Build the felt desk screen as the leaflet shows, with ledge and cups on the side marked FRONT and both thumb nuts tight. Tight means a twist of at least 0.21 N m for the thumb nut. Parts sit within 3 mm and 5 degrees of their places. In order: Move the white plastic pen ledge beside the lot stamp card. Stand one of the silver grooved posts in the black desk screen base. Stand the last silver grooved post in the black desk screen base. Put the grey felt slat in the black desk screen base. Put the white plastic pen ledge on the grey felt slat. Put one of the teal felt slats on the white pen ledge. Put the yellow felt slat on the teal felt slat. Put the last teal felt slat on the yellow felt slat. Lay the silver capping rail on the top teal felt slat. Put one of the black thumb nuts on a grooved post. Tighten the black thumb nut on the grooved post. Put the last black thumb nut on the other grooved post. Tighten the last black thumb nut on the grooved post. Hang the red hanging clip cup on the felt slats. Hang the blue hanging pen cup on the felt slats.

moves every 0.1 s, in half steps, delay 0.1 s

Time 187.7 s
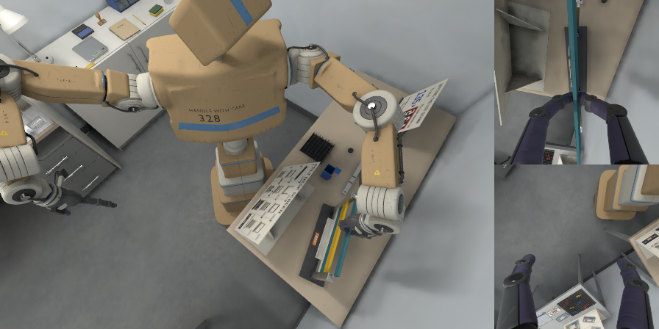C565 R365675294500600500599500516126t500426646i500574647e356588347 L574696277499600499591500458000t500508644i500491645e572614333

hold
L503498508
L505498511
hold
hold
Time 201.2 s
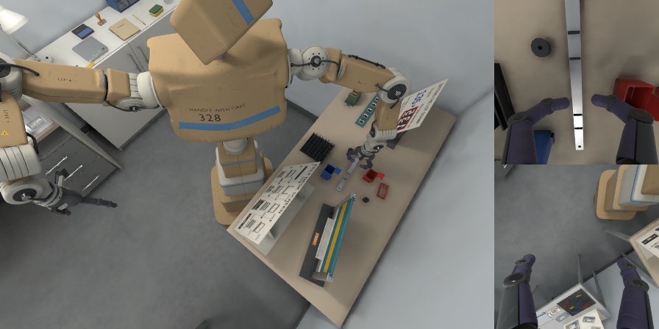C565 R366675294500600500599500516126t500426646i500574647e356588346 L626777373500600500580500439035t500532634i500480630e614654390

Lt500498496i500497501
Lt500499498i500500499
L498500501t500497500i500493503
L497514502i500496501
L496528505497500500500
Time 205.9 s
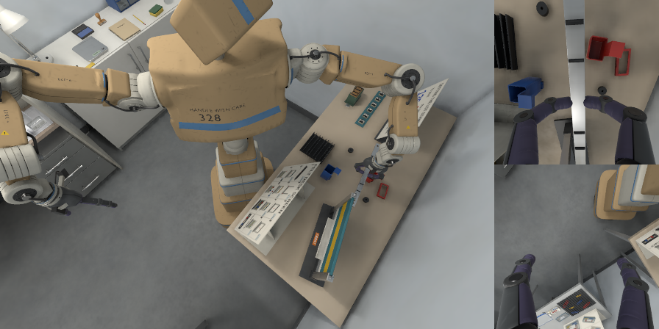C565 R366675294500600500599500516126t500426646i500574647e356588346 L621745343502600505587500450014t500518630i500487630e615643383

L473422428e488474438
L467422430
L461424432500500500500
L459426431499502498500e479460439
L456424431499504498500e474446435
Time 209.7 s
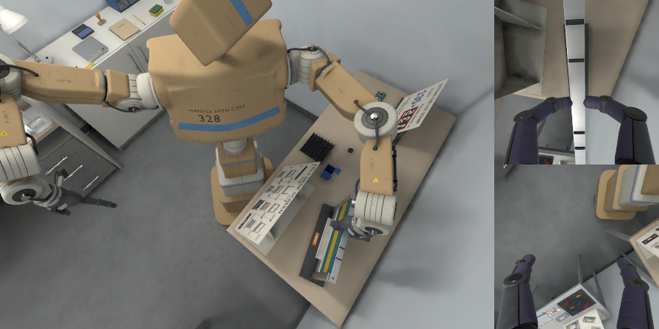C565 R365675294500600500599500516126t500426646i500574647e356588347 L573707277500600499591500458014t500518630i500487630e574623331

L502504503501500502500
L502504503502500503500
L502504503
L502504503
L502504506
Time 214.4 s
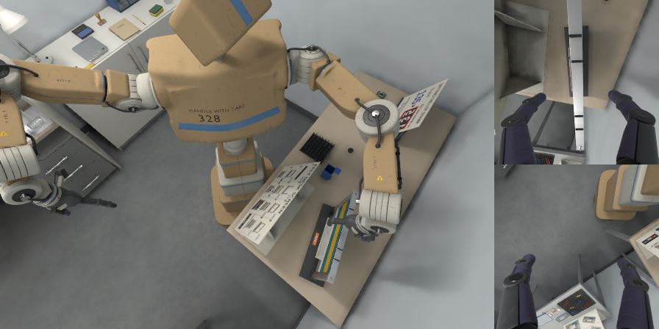C565 R365675294500600500599500516126t500426646i500574647e356588347 L576704281498600500591501458094t500557646i500446647e582620336

L546546595500502503500t500493500i500512500e591516566
L544548594500502503500t500492500i500512500
L544550596t500492500i500512500
L542548593501496502500t500492500i500512500
L543550595501488502500t500492500i500505500
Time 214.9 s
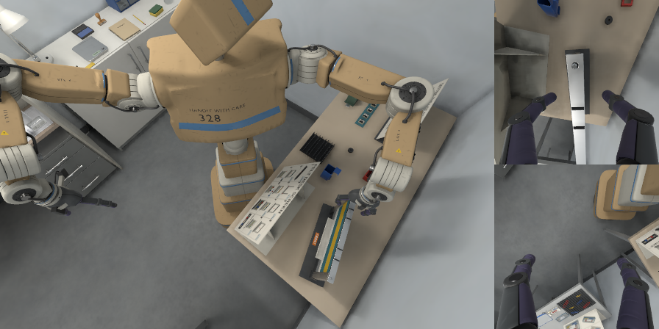C565 R365675294500600500599500516126t500426646i500574647e356588347 L587717306497600499590502457067t500547646i500463647e603626356

L539542583501476502500t500492500i500505500
L528530564500468500500t500489500
L520524549502462499500t500497499i500506499
L518520543503460500500t500486497i500523494
L517518542503462500500t500496499i500506499
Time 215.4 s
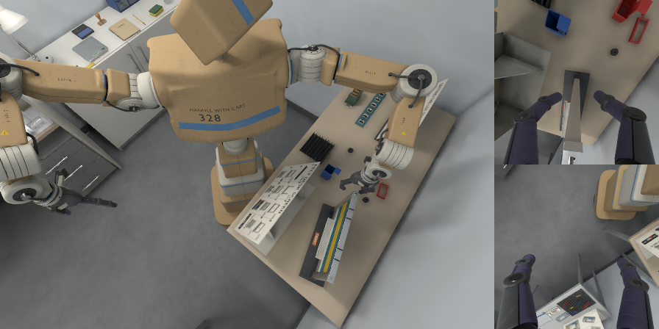C565 R365675294500600500599500516126t500426646i500574647e356588347 L595726323497600499598502479048t500535646i500470647e611631368

L517518542502462499500t500483496i500519494
L517520542502460499500t500502502i500488503
L518518539502460499500
L517518542502460499500
L516518540502462499500
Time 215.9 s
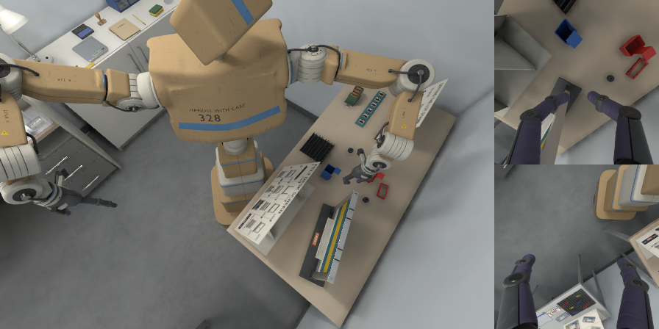C565 R365675294500600500599500516126t500426646i500574647e356588347 L600732334498600500598502519038t500529646i500475646e615635379

L517518542502462499500t500501500
L516516540500462497500
L516518540500460497500i500499500
L516518540500460500500
L516518540500462500500
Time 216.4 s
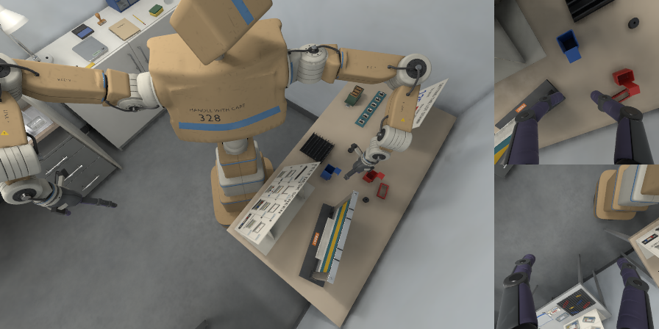C565 R365675294500600500599500516126t500426646i500574647e356588347 L605738344499600501585500553043t500530646i500471647e616638388

L517518542502460499500
L517518542502460499500
L519518540499462498500
L517520542499462498500
L517518542500462497500
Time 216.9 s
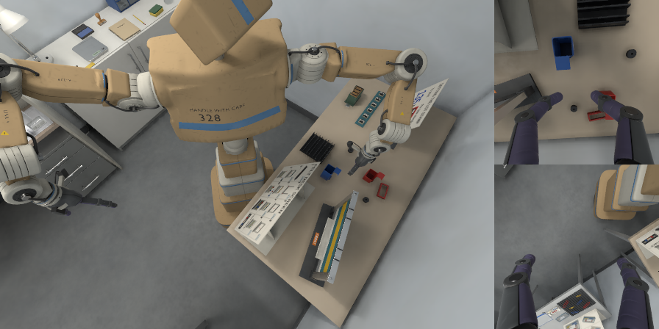C565 R365675294500600500599500516126t500426646i500574647e356588346 L610744355500600501560500580044t500530646i500470647e617639397

L520522549502462499500
L525530563500464500500
L530540577499472498500
L537546589499484498500
L538548595498492501500
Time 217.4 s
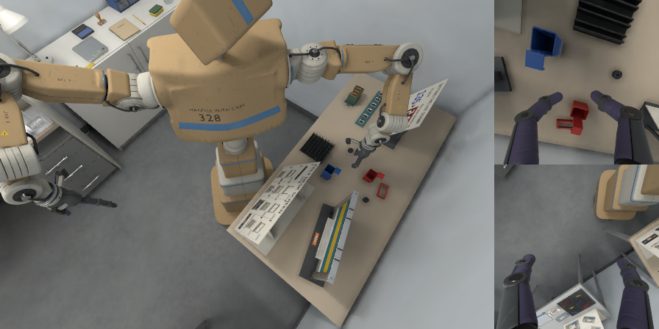C565 R365675294500600500599500516126t500426646i500574647e356588346 L617753371501600502533498594044t500531646i500470647e616639405

L540548594
L536544585
L529536572
L521524554
L511514536
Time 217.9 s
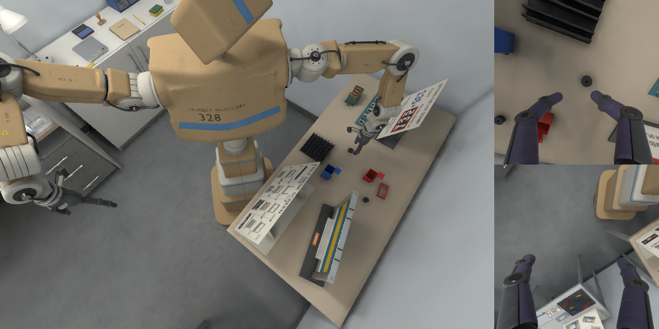C565 R366675294500600500599500516126t500426646i500574647e357588346 L626765393499600501531499595044t500531646i500470647e616641406

L504506519
hold
hold
hold
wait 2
L496498498
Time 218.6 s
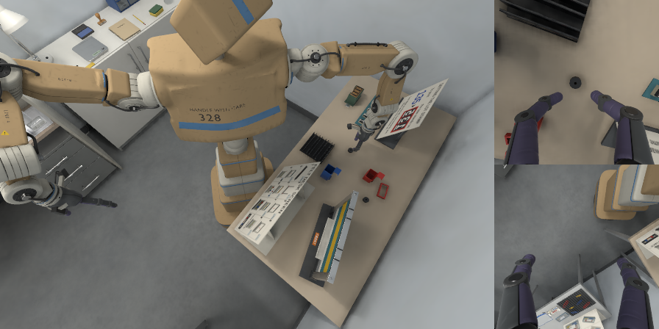C565 R366675294500600500599500516126t500426646i500574647e357588346 L628767397500600501531499595044t500531646i500470647e616642405

hold
hold
hold
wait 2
L498508501498492501500
L498518501497486500500
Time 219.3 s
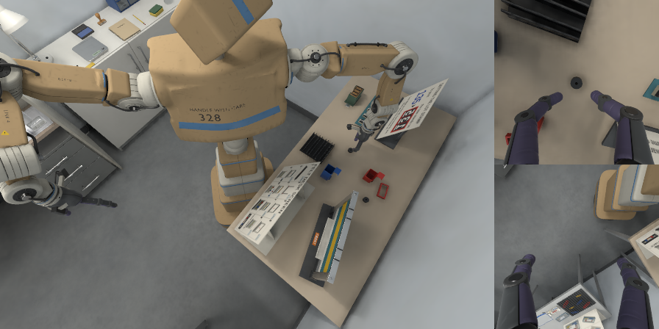C565 R366675294500600500599500516126t500426646i500574647e356588346 L627767396500600501531499595044t500531646i500470647e616643404

L500528500499480498500
L498532501500478500500
L498536501498482501500e493538480
L498534501497488500500e492538489
L498532504499492498500e492536489
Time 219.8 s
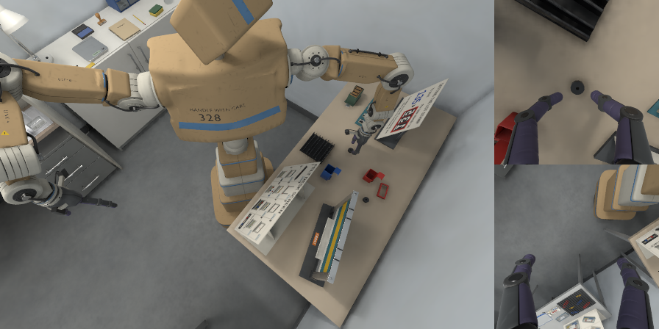C565 R366675294500600500599500516126t500426646i500574647e357588346 L627775396499600500516500599044t500531646i500470647e615649399

L498532501e490536490
L498524501e492528496
L498514501e494518499
L498506501
hold
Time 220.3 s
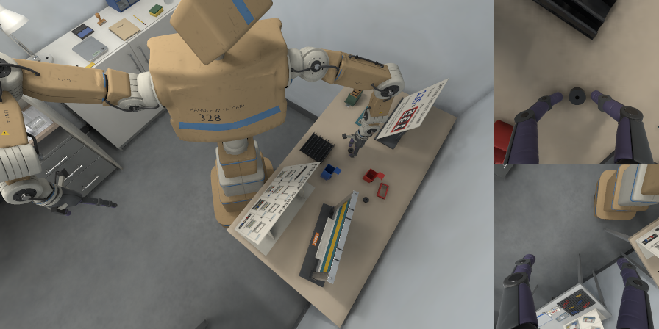C565 R366675294500600500599500516126t500426646i500574647e356588346 L627783396500600499512501599044t500530646i500470647e613658397

hold
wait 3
Lt500495500i500505500
hold
Lt500495500i500505500
Lt500495500i500505500
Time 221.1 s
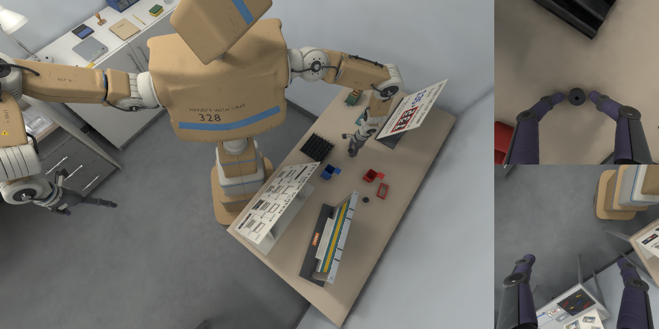C565 R365675294500600500599500516126t500426646i500574647e356588346 L627783396500600500512500599037t500527646i500474647e613658397

Lt500495500i500505500
Lt500494500i500505500
Lt500494500i500505500
Lt500494500i500505500
Lt500499500i500501500
Lt500494498i500509497
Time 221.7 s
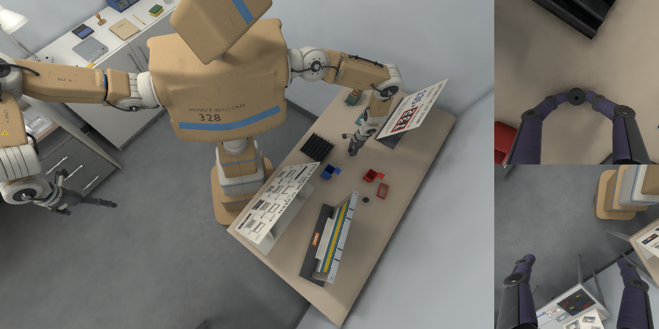C565 R365675294500600500599500516126t500426646i500574647e357588346 L627783396500600500512500599024t500521647i500480647e613657397

Lt500488495i500517493
Lt500483493i500523490
hold
hold
L498480501
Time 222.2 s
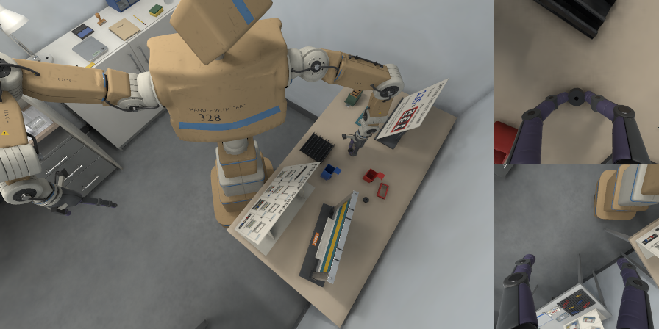C565 R366675294500600500599500516126t500426646i500574647e357588346 L627783396500600500512501599021t500519646i500481646e613658397

L496462501500498500500
L490454503505492497500
L479452498509488496500
L465446478511482495500
L457440460511476495500
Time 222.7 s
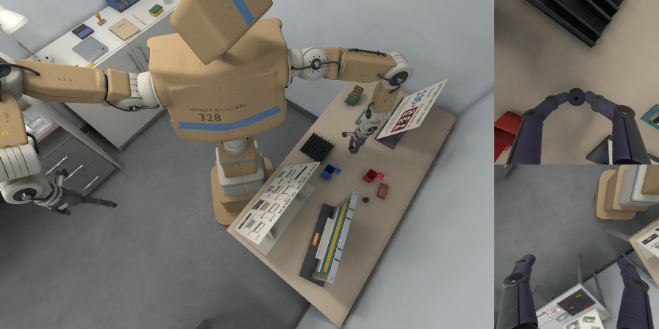C565 R366675294500600500599500516126t500426646i500574647e357588346 L624773395502600504505496600021t500519646i500481646e615649401

L461434442508478494500
L467430430505480497500
L471430425500480497500
L472430422499482498500
L473430424499482498500
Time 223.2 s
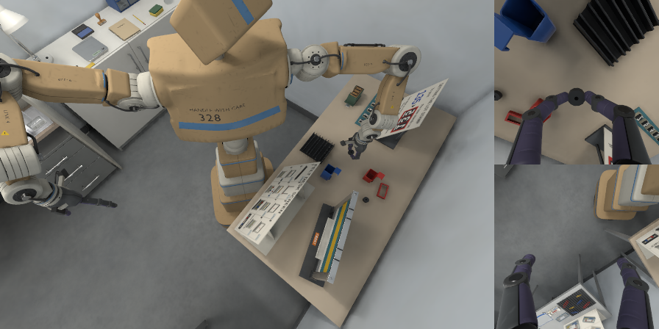C565 R366675294500600500599500516126t500426646i500574647e357588346 L615755378505600508486493599021t500519646i500481646e616641403

L472430426500482497500
L472428422500480497500
L472430422500482497500
L471432425500482497500
L472432426498482497500
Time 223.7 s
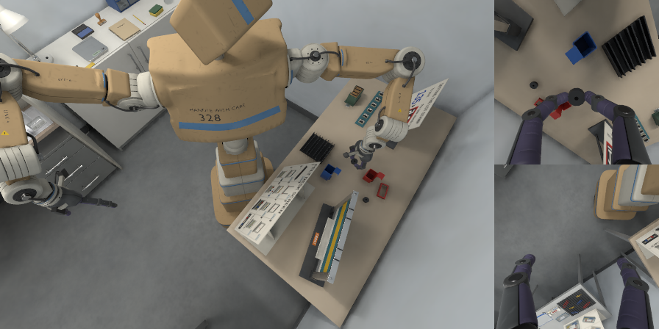C565 R365675294500600500599500516126t500426646i500574647e356588346 L607735355507599508468495595021t500519646i500481646e616640394

L472434429499482498500e494492433
Re502500496 L470436430499482498500e490472424
Re502500496 L472436429500484497500e485452420
L473432428499484496500e478440420
L474428425499482496500e470434420
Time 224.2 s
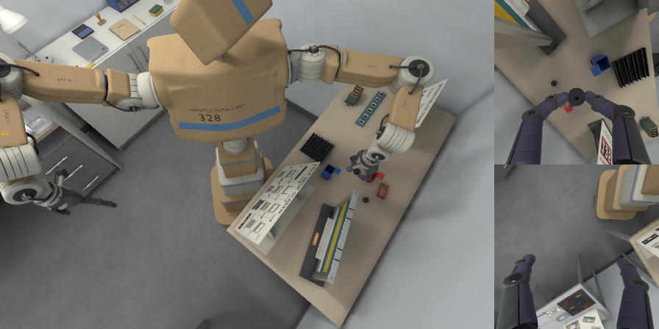C565 R365675294500600500599500516126t500426646i500574647e356588346 L601720338508599507456497590021t500519646i500481646e615635380

L473426424498480497500e464434425
L469432426496480501500e461440435
L467438426493480505500e458438444
L470458440491482509500e467452464
L477478460488486511500
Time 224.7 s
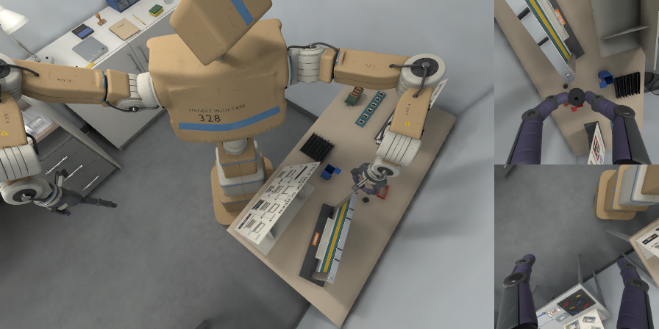C565 R365675294500600500599500516126t500426646i500574647e356588347 L592702316505600504439500579021t500519646i500481646e604615361

L485494479490490510500
L493498490495494506500
L496500498497498502500
hold
L500498503498500501500
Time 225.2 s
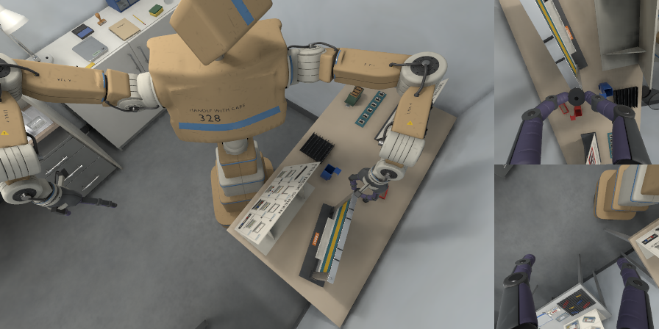C565 R365675294500600500599500516126t500426646i500574647e356588347 L590702312500600500435501576021t500519646i500481646e605615361

hold
hold
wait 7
L501498504
hold
hold
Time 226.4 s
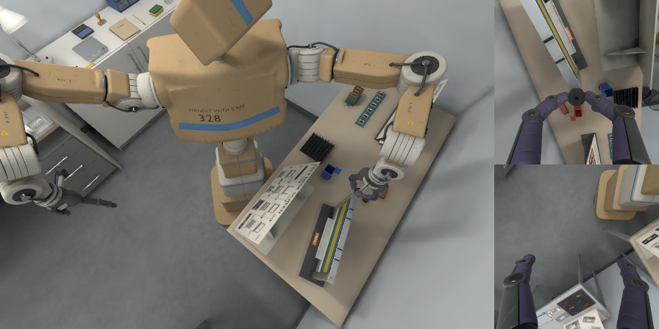C565 R365675294500600500599500516126t500426646i500574647e356588347 L590702312500600499435500576021t500519646i500481646e605616362

hold
L500500503
L500502503
L500506503502500499500
L501508502
L501508502
